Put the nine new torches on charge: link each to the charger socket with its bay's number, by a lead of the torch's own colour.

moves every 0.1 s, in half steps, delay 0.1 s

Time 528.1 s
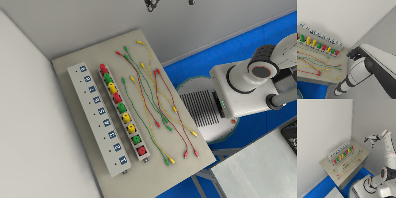C572 R530622383501600499402500478137t521485675i530648677m506649678r482650673l460647646e647565339

hold
R500494500
R500484500e500484500
R500468500e500466500
R502456501e500458500
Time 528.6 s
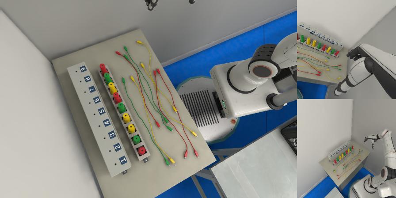C572 R530619383501600499402500478137t521485675i530648677m506649678r482650673l460647646e647564339

R502446501e500458500
R500450500e500458500
R501454498e500458500
R501462498e500460500
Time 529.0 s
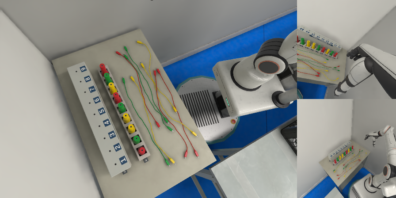C572 R530608383500600499402500478137t521485675i530648677m506649678r482650673l460647646e647555339

R502460501e500460500
R502462501e500460500
R500460500e500460500
R500462500e500460500
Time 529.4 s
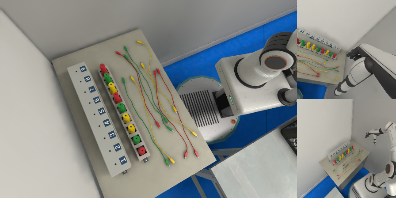C572 R530601383501600499402500478137t521485675i530648677m506649678r482650673l460647646e647546339

R500472500e500460500
R500486500e501476498
hold
hold
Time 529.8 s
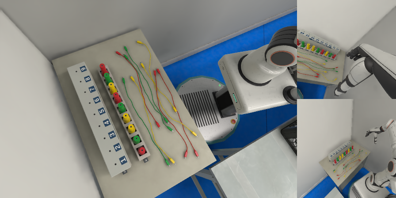C572 R530595383501600499402500478137t521485675i530648677m506649678r482650673l460647646e647538339

hold
hold
hold
B497494504
B493484511
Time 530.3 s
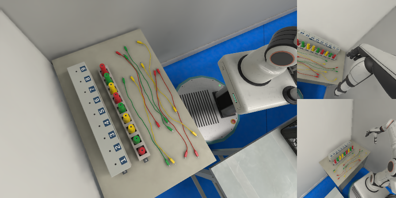C572 R530595383501600499402500478137t521485675i530648677m506649678r482650673l460647646e647539339

R502500505 B488471518
B483460525
B479452531
B478447534
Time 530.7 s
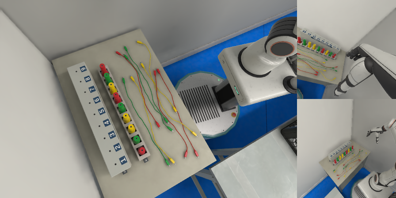C572 R530595390501600500404501472137t521484675i530648677m506649678r482650673l460647646e650539351

B477444536
B477443536
B478447534
B481453530
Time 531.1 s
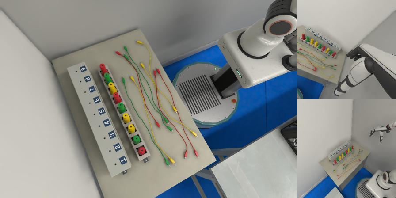C572 R531595402501600499408500462137t521484675i530648677m506649678r482650673l460647646e653539376

B485464524
B489474518
B494486510
hold
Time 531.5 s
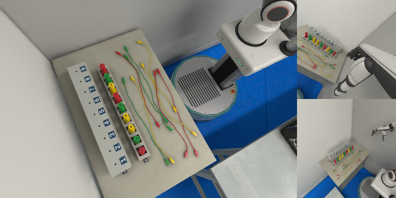C572 R530595410501600499410500456137t521484675i530648677m506649678r482650673l460647646e654539394

hold
hold
hold
hold
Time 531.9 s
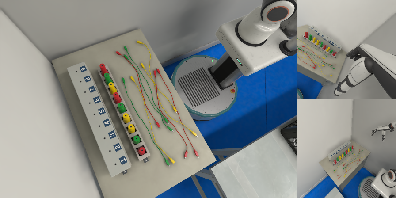C572 R530595409501600499410500456137t521484675i530648677m506649678r482650673l460647646e654539395

Rm500498500
Ri497500500m500479499r500489502l500498501
Ri494500500m500443482r500447494l502472509
Ri493500499m502424449r502413457l508428497
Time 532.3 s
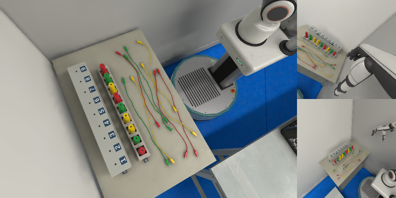C572 R530595409501600499410500456136t521485675i528648677m506634677r482642674l460645647e654539395

Ri495500499m503441434r504427428l510413459
Rm503473450r502466438l507444433
Rm501494478r501494470l502482449
Rm500499494r501499493l500503478
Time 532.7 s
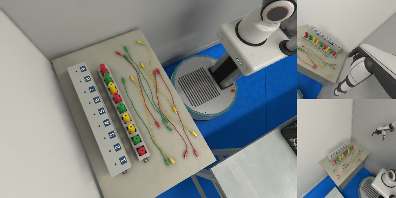C572 R530595409501600499410500456100t521484675i522648676m508563612r485557607l470553610e654539395

Rm500500498r501500497l500502494
Rr501500497l501501496
R501502498t500504501i500489502r500501494
R498514493t500509501i500483502
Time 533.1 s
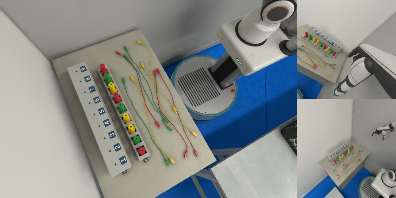C572 R530595409501600499410500456099t521484675i522648676m509562606r486556598l470556586e654539395

R496530486500502500500t500512501i500483501l500500499
R495552477500504500500t500513500i500487500
R492570468500504500500t500512500i500487500
R490588461500506500500t500513500i500486500
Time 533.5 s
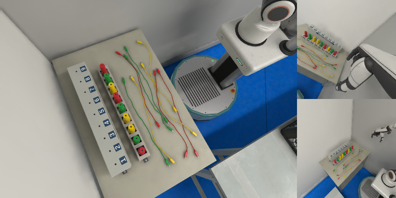C572 R529604406501600499410501457073t522500677i522626678m509562606r486557594l470556585e655539395

R490600454502506501500t500513500i500487496
R491606452501506503500t500512500i500488488
R491604452501508503500t500511500i501488480
R493604453499508502500t500510495i502489484
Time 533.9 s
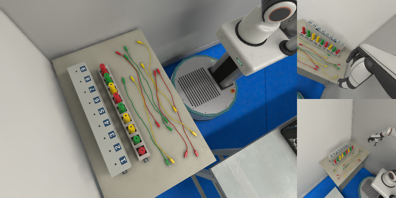C572 R527626396502600500408502462048t522515677i522607669m509562606r486557594l470556585e654539396

R495606452499508502500t500510488i502490492
R497604453501508504500t501509483i502490498
R498604451501508504500t501506486i501493500
R500606449501508503500t501508490i500495500
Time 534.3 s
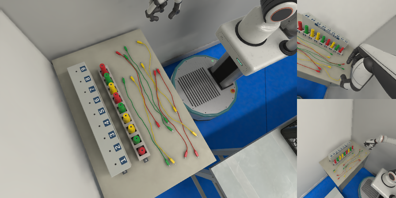C572 R525649386502600501406502467028t523529662i525593657m509562605r486557594l470556585e648538398

R500604451503508503500t501511495i500495500
R502606450502508505500t501510497
R504604451502510505500t501507499
R506606451503510503500
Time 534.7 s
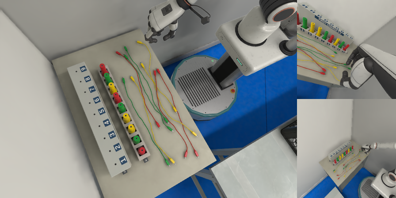C572 R525669376501600503404502472015t524539655i525589657m509562605r486557594l470556585e635539397

R505606449503510503500
R506604453504512506500t500502500
R507600460504512506500t500502500
R506590470504510506500t500503500
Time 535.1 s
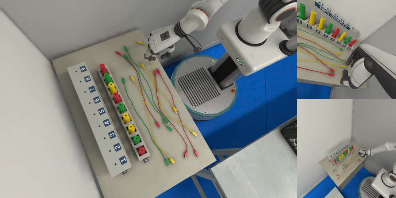C572 R526693367500600506402501480011t524543655i525588657m509562605r486557594l470556585e616544390

R504574482504508506500t500500499i500498499
R503556491505506504500t500501500i500500499
R501534496503504503500t500501500
R502512501
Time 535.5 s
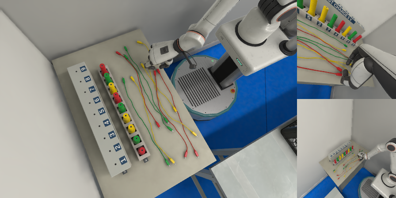C572 R527711363498599510401499487009t524545655i525588656m509562605r486557594l470556585e601552381

R502502501i500500501
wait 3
R501498503
hold
R494514500501502490500
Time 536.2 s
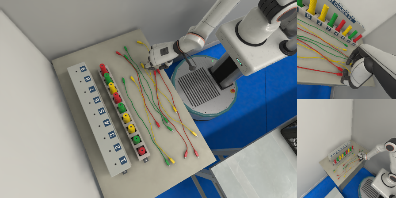C572 R527712363497599510401499487008t524545655i525588657m509562605r486557594l470556585e600553380

R487536495501502477500
R487546494501500479500
R495540496
R500528500
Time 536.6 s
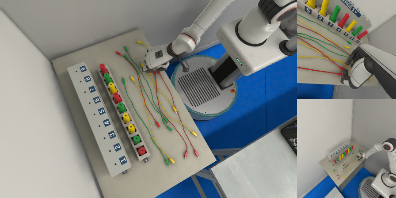C572 R526717362508599511401509488008t524545655i525588657m509562605r486557594l470556585e594557379

R500520500
R500512500
R504506501
R499506502
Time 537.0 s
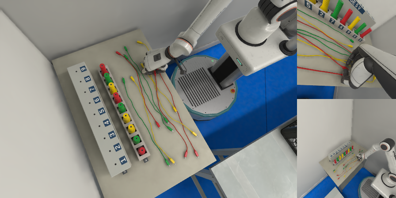C572 R525723362509599511401511488007t524547654i525588657m509562605r486557594l470556585e590561378

R489504501
R481504500499500502500
R477502499501500504500t500498502
R477502500499500508500
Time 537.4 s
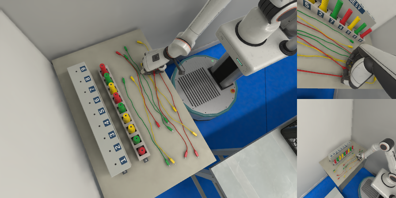C572 R523724361509599511401510488007t524546654i525586656m509562605r486557594l470556585e589562378

R479502499498500512500
R485504499499500515500t501500500i499502501
R497506497499500515500
R503504497t500501499
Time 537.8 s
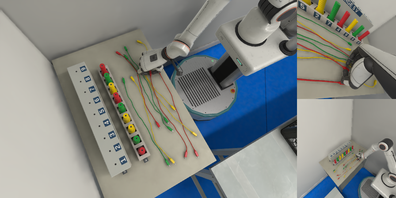C572 R518724361503599510401504488008t524545656i525586656m509562605r486557594l470556585e587564377

Ri499503501
R502506501499500502500
hold
Rt501500500
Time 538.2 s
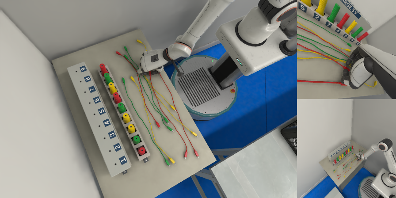C572 R517724360498599510401499488008t523546655i525588656m509562605r486557594l470556585e587564377

Rt501501500
Rt501505500i500496500
hold
Ri501495500
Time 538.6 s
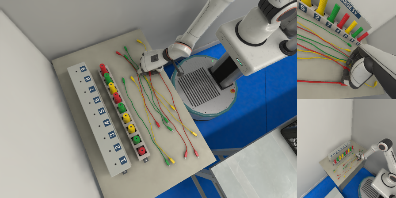C572 R517724360498599510401499488007t524547654i525588657m509562605r486557594l470556585e587564377

Rt500502500i501495500
Rt500502500
Rt500502500i500495500
Rt500498500i499500500
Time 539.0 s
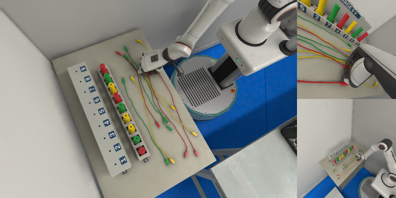C572 R517724360498599510401499488000t525551654i526583656m509562605r486557594l470556585e587564376

Rt501508496i501491496m500500498r500501498l500500498
Rt502517491i503484491m500499495r500500496l500500496
Rt503522488i504479488r500500496l501501496
R506502502m500500495r500500496l501501496
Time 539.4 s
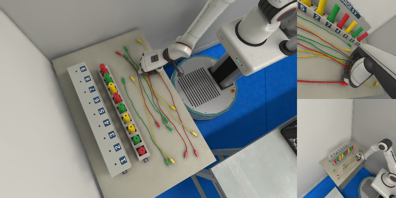C572 R517725360497599510401498488000t525553653i526581655m509561603r486557592l470556583e587564376

Rt503521489m500500495r500500496l501501496
Rr500500496
Rt503521489i502479488m500500496r500501496l500501497
Rm500500496r499501496l500501497
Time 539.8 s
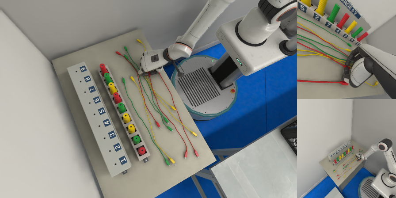C572 R517724360497599510401498488000t525553653i528581656m509561597r486557587l470557578e587564376

R504494501497502501500
R505480504495506502500m500501496r499501497l500501497
R504456506489512507500
R506430508483516511500t503522488i503478487m500502498r500502498l500501498
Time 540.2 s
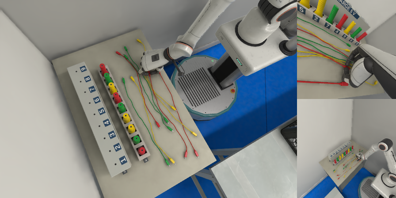C572 R518723360497600508401497490000t524553654i527580656m509561592r486558582l469558574e588563377

R509406511478522516500m500502498r500502498
R511390517473526518500
R513386517468528519500r499502499
R510390514466530520500
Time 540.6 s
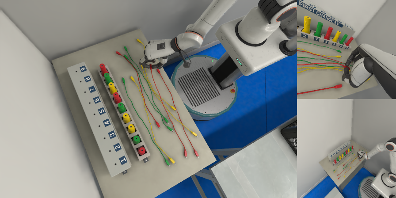C572 R518704362485599493401486507000t524553654i526580657m509564589r486560580l469559572e602551383

R500404506463528521500
R489416494461528520500
R469438473460526518500
R447460450460524518500
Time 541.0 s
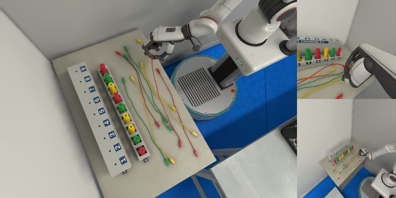C572 R517682362467590472409477534000t524553654i526580657m509564589r485561580l469559572e618543389

R432482434458520517500
R425494423458520517500
R424502421460518518500
R422508418460518518500
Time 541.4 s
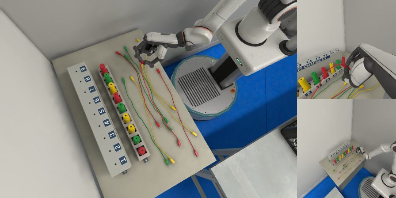C572 R505676350452576455418479553000t524553654i526580657m509564589r485561580l469559572e608548382

R425516421458516517500
R426522420457516519500
R432528426457516519500
R442534434457514521500
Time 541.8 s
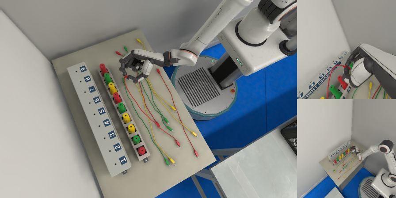C572 R487677331437553443428488568000t524553654i526580657m509564589r485561580l469559572e593562368

R459538452459512520500
R474540470464510517500
R488532485471508516500
R499526497482506511500
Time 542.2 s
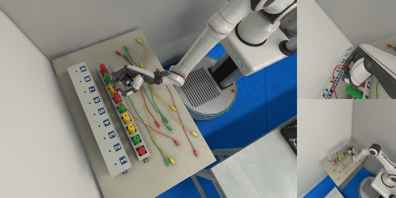C572 R474684317425521437436503577000t524553654i526580657m509564589r485561580l469559572e582581357

R501514503490502505500
hold
hold
R502498501
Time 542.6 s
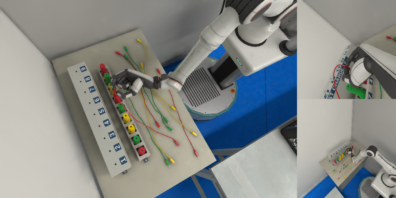C572 R473688317423511438438507578000t524553654i526580657m509564589r485561580l469559572e579588354

hold
hold
R501496503
hold
hold
